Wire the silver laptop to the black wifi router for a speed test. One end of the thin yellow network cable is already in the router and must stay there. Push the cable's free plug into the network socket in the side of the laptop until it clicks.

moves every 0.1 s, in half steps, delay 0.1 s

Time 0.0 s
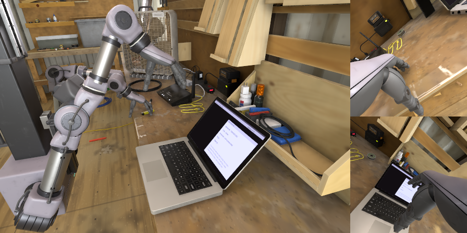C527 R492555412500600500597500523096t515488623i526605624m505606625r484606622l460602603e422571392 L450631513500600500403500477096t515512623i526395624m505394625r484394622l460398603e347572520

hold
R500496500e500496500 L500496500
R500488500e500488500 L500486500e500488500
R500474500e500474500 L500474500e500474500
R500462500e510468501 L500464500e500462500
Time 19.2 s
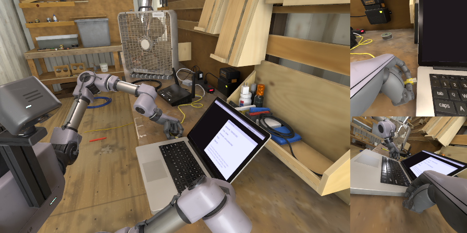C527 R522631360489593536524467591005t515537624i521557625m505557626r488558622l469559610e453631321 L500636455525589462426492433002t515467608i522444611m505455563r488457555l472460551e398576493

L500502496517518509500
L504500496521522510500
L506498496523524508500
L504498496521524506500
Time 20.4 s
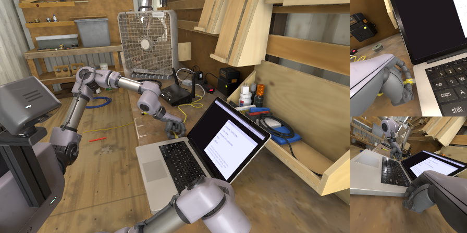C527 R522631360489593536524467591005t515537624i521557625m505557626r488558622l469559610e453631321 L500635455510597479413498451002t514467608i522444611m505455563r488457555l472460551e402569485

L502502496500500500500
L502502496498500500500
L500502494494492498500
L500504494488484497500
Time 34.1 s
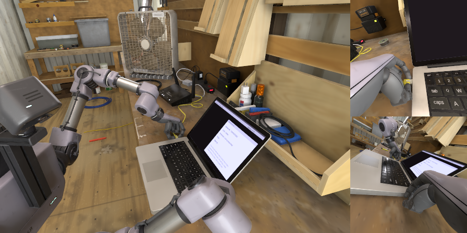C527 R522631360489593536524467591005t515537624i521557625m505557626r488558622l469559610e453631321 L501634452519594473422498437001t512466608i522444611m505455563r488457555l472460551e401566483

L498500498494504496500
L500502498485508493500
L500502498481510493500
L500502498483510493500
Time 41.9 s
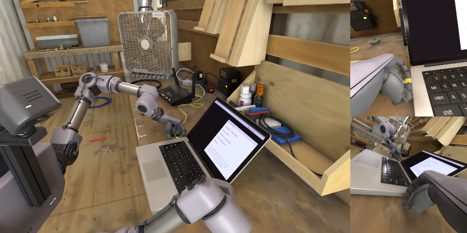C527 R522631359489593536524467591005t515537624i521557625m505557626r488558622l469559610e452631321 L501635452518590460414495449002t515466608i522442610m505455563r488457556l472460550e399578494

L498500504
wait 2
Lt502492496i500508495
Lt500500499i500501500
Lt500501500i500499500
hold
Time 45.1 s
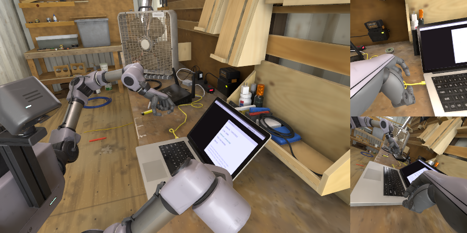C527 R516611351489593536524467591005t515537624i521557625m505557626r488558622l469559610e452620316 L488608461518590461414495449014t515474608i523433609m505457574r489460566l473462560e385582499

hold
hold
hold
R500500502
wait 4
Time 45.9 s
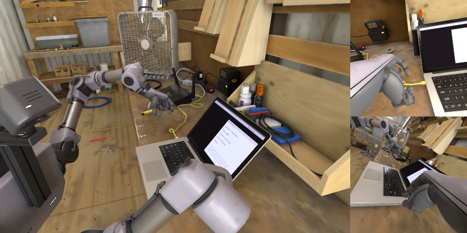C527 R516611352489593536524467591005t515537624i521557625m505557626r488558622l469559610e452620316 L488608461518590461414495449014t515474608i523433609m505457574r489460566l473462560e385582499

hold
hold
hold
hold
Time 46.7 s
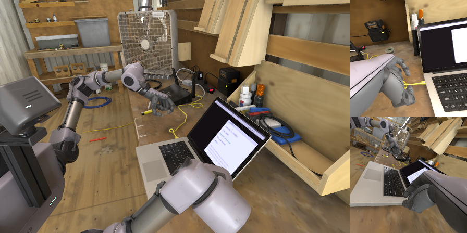C527 R516611352489593536524467591005t515537624i521557625m505557626r488558622l469559610e452620316 L488608461518590461414495449014t515474608i523433609m505457574r489460566l473462560e385582499

done
